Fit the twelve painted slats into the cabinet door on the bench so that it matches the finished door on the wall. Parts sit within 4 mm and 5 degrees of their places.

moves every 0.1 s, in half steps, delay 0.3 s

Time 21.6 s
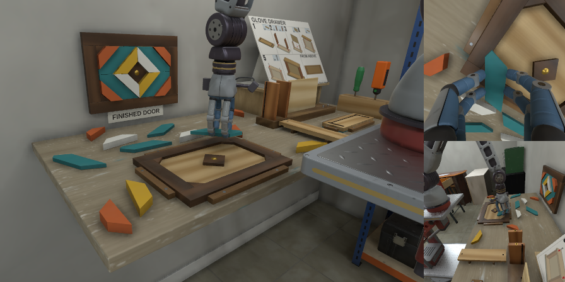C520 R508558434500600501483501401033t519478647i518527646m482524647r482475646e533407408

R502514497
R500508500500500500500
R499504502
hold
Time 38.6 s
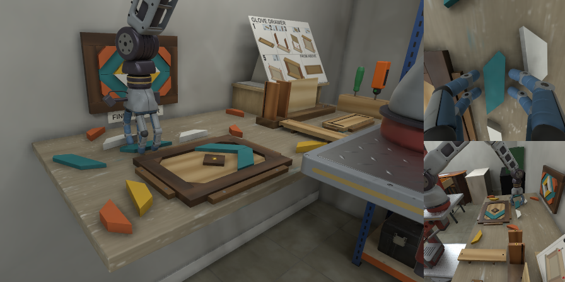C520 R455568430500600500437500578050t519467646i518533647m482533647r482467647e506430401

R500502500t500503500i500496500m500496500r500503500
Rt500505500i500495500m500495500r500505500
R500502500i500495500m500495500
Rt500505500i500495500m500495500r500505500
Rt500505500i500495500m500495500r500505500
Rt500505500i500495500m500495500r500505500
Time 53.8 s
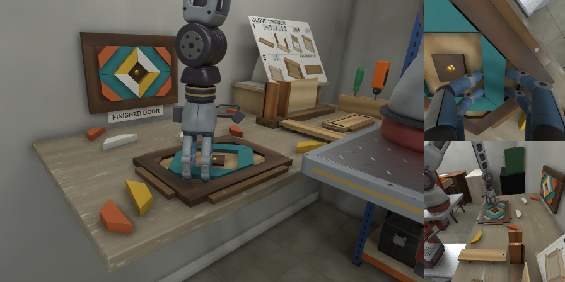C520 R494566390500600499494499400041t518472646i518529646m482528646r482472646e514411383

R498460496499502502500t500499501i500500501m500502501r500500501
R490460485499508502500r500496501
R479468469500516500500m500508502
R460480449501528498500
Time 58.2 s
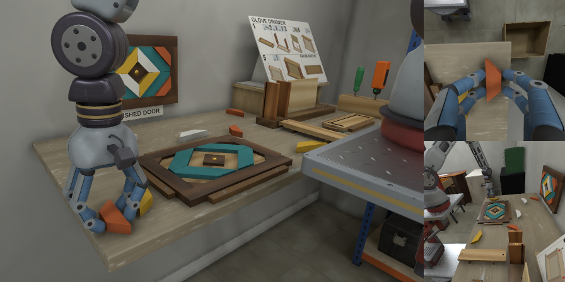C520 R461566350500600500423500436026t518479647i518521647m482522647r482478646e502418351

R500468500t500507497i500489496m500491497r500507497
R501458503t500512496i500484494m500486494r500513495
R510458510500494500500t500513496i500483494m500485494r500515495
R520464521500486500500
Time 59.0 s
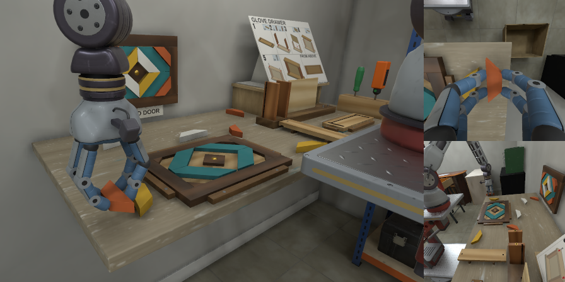C520 R463557351500600500426500432022t519481647i518520647m482519646r482481646e508411353

R583502585501438498500t500511496i500485495m500487495r500512496
R582504582500438500500t500512496i500484494m500485495r500514495
R574506572500446500500
R558508559501456498500
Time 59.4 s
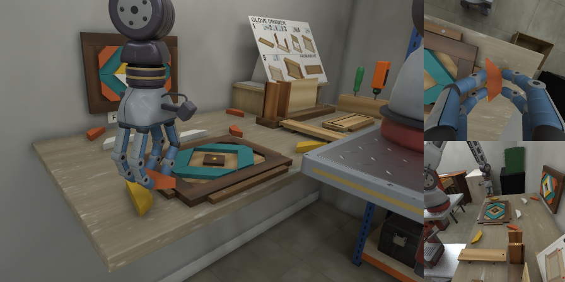C520 R477555365500600499454499411023t518481647i518520647m482519646r482481646e514405362

R536510537501470498500
R520512521500484500500t500510496i500486495m500488496r500511496
R508512507t500508497i500488496m500490497r500509497
R502510504
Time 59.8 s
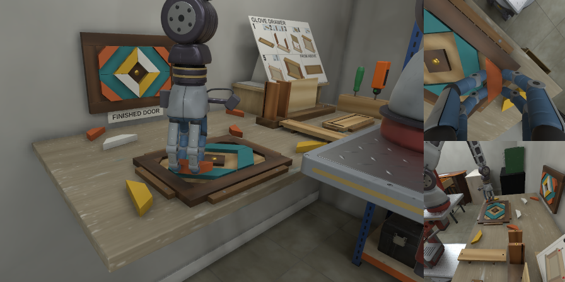C520 R491556379500600499489499401022t519481647i518520647m482519646r482481646e518403373

R500506500503500499500t500509497
R500504500
hold
hold
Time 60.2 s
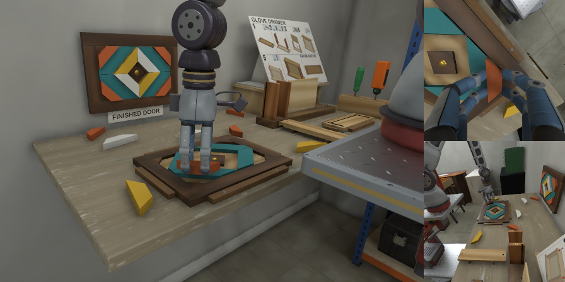C520 R494558382500600499496499400023t518481647i518520647m482519646r482481646e518404375

hold
R497504501498504499500
R496508500497508498500
R497510501498508499500
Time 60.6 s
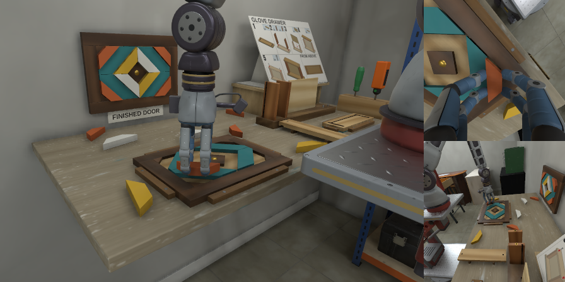C520 R494559382500600500496500400023t518481647i518520647m482519646r482481646e517405375

R500510500
R500510500
R500510500
R499506502
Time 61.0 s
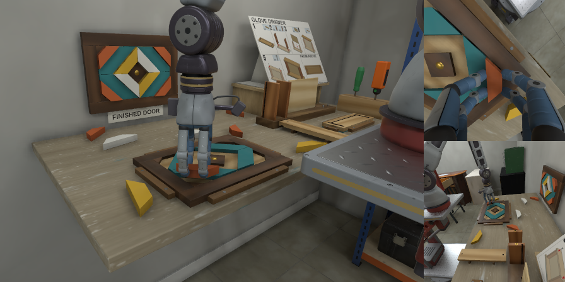C520 R494560382501600499492499400023t518481647i518520647m482519646r482481646e516406376

hold
R499504502
R500506500
R500506500
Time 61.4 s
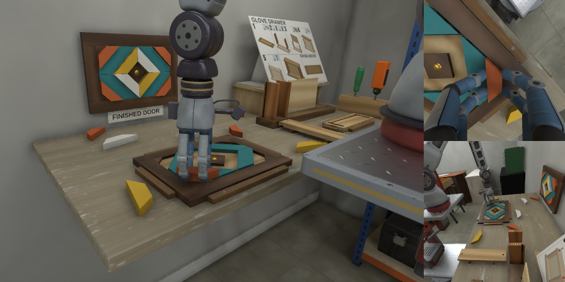C520 R493562382501600499492499400023t518481647i518520647m482519646r482481646e515407376

hold
hold
hold
R501500498
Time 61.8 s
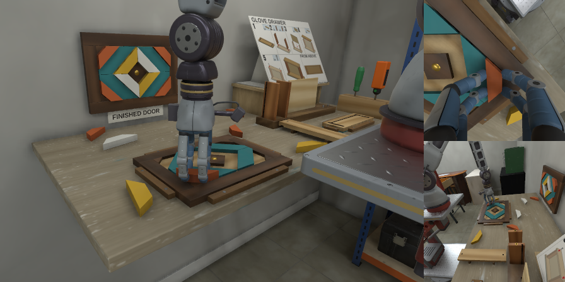C520 R493563382501600499492499400023t518481647i518520647m482519646r482481646e514408377

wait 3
Rt500504499i500494499m500495499r500505499
Rt500499500i500499500m500499500r500501500
Ri500501500m500501500r500499500
Rt500499500
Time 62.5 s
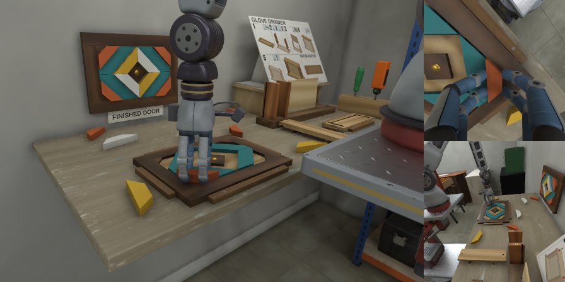C520 R494563382501600499492499400023t518481647i518520647m482519646r482481646e514408376

Ri500501500m500501500r500499500
Rt500499500i500501500r500499500
Rt500496500i500503500m500503500r500497500
hold
hold
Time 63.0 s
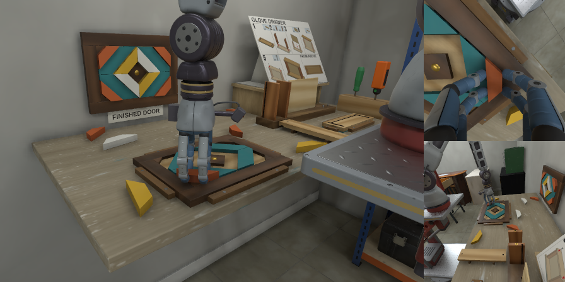C520 R494563382501600499492499400026t518479647i518522647m482521647r482479646e514408376

hold
Rt500501500
Rt500501500
hold
hold
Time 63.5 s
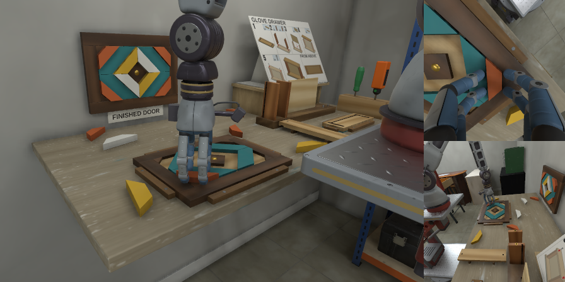C520 R494563382501600499492499400032t518476647i518524647m482524647r482476646e514408376

R500494500t500497500i500502500m500503500r500497500
R500488500t500493500i500506500m500506500r500493500
R499478502t500490500i500509500m500509500r500490500
R496474502500502500500t500489499i500511499m500511499r500488500
R490474510500512500500t500491499i500509499m500510499r500490500
R475478523500526500500t500495500m500507500r500494500
R458486541501544498500i500503500
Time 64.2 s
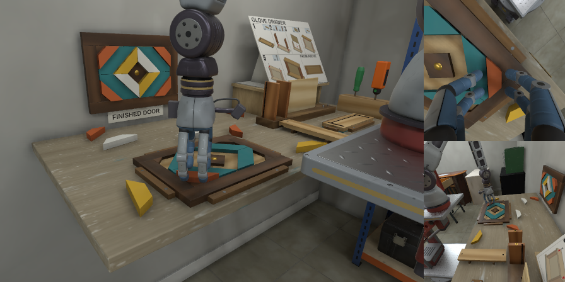C520 R493561382501600499492499400043t518470647i518529647m482529647r482471647e516406376

R442494557501562498500
R431500568500574500500
R426500573500580500500
R424500572500580500500
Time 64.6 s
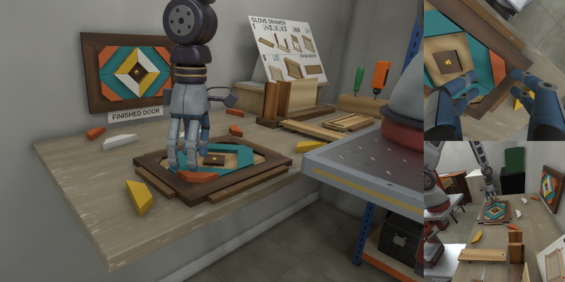C520 R487556388501600499470499404060t518462647i518538646m482538647r482462646e518405379

R423500573502582501500
R425500574502582501500
R425498574502582501500
R425498574500582500500
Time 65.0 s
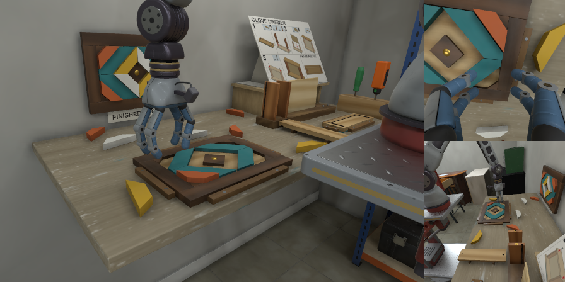C520 R474556400501600499430500429060t518462647i518538647m482539647r482462646e515410384

R423500573502582501500
R423502573502582501500
R424502572502580501500
R428504569500578500500
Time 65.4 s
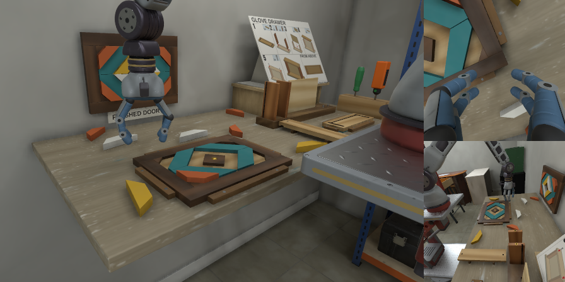C520 R459556416501600499402500478060t518462647i518538647m482539647r482462646e510418391

R433510565502572501500
R449516552502556501500
R465518533501538503500
R481518517501520503500
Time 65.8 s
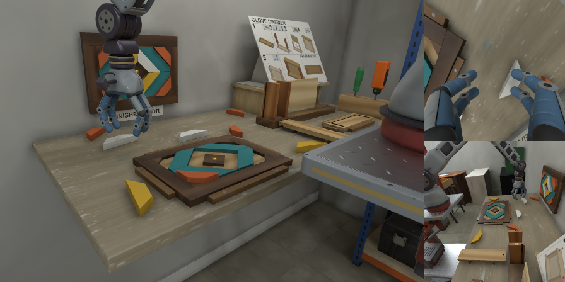C520 R444556430501600499406501533060t518462647i518538647m482539647r482462646e505429398

R492516507
R499512502
R500506500500500500500
hold
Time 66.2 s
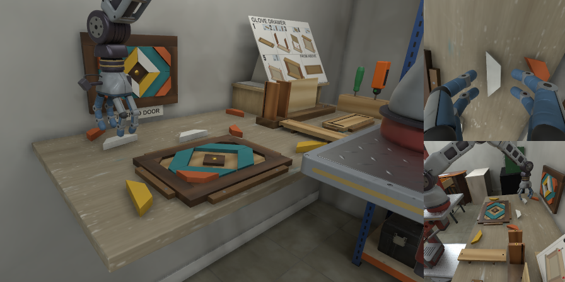C520 R436560438500600500420500560060t518462647i518538647m482539647r482462646e501439402

hold
hold
R501506498t500504500i500497500m500496500r500503500
R504514498t500505500i500495500m500495500r500505500
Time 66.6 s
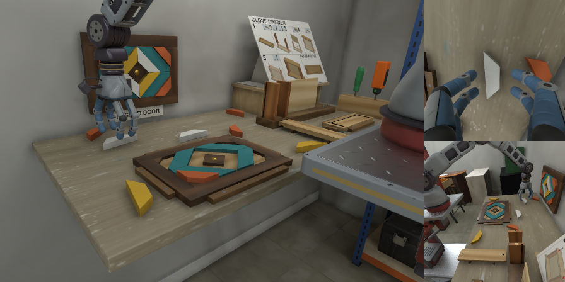C520 R436561438500600500420500560060t518462647i518538647m482539647r482462646e501440402

R505520496500502500500t500505500m500495500
R504520498t500505500i500495500m500495500r500505500
R501516498t500505500i500495500m500495500r500505500
R500512500t500505500i500495500m500495500r500505500
R500506500t500506500i500495500m500494500r500505500
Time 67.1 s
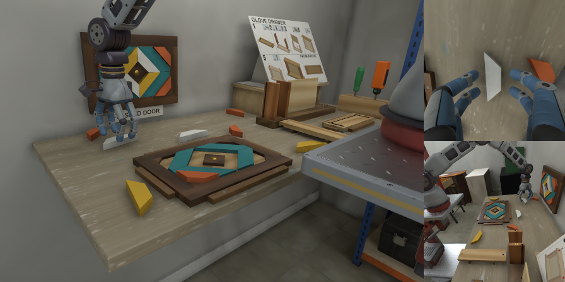C520 R437564438500600500421500561051t518467647i518534647m482534647r482466647e500441402

R500504500t500506500i500495500m500494500r500505500
Rt500506500i500495500m500494500r500505500
Rt500506500i500495500m500494500r500505500
Rt500506500i500495500m500494500r500505500
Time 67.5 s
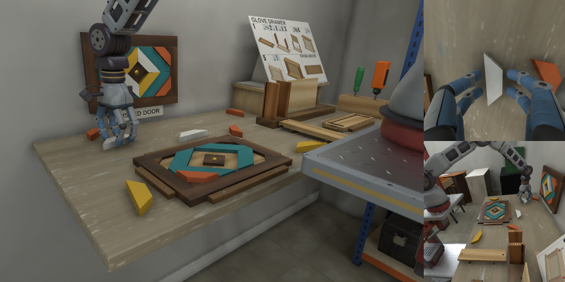C520 R437566437500600500421500561039t518473647i518529647m482528647r482471647e500442402

R500498500t500506500i500495500m500494500r500505500
R500490500t500501500i500499500m500494500r500505500
R500480500t500502499i500498499m500498499r500501499
R500468500t500506498i500492498m500492497r500506498
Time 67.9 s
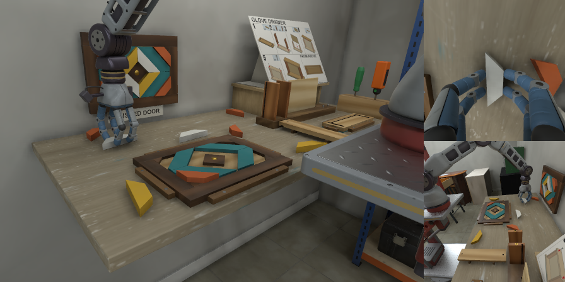C520 R437566437500600500421500561029t518479647i518524647m482523647r482476647e500442402

R503460499500498500500t500511496i500486496m500487495r500512496
R509456496500490500500t500513496i500483495m500484494r500516495
R522462494500480500500
R540474491500462500500t500512496
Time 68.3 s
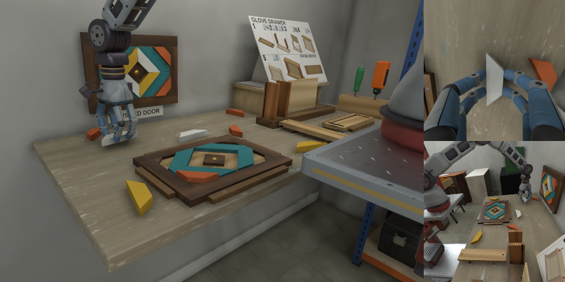C520 R437563437500600500421500561027t519480647i518523647m482521647r482478646e501440402

R559488486500446500500
R574498480501432498500
R582500478501426498500
R585500477499422497500
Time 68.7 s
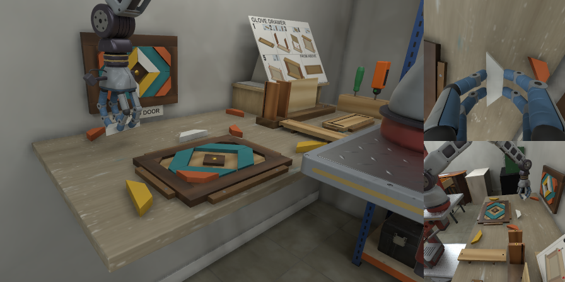C520 R442555436500600500411500545025t519481647i518522647m482520647r482479646e506430400

R585500477498422499500
R585500477500420500500
R586500478500420500500
R585500477501420498500
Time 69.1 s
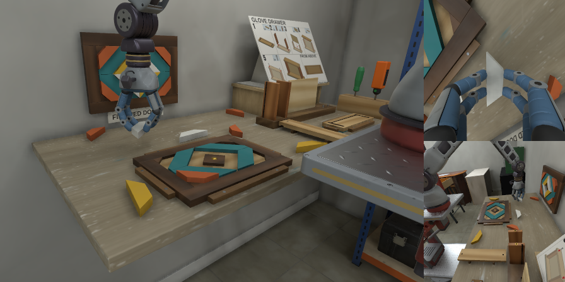C520 R456555432500600500400500502025t519481647i518522647m482520647r482479646e511422399

R585500477499422497500
R585500477499422497500
R586500478500422500500
R585502477500420500500
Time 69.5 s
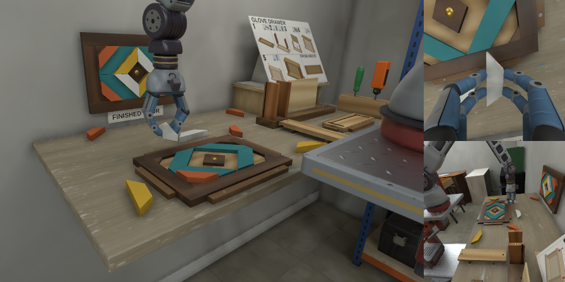C520 R476555427500600500418500443025t519481647i518522647m482520647r482479646e520412398

R582502478500422500500
R571506481501432498500
R560508484501446498500
R538512490498464499500
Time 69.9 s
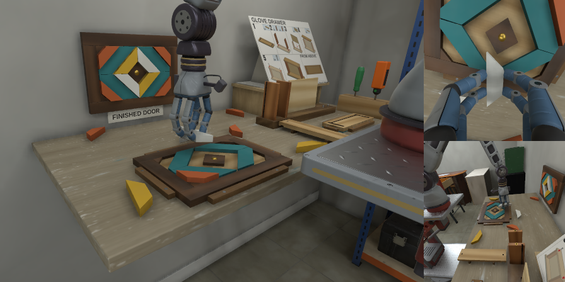C520 R491555423500600500453499412025t519481647i518522647m482520647r482479646e525407398

R522512494498480499500
R507512500
R503510499
hold
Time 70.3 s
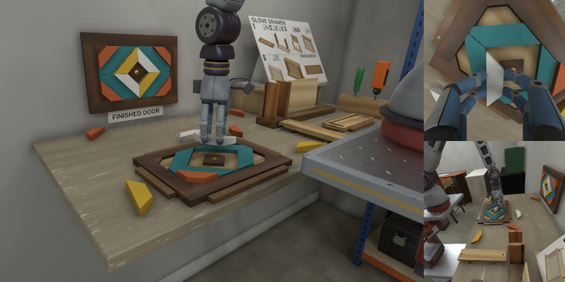C520 R503557419500600499490499401025t519481647i518522647m482520647r482479646e529405399

R500504500
hold
hold
hold
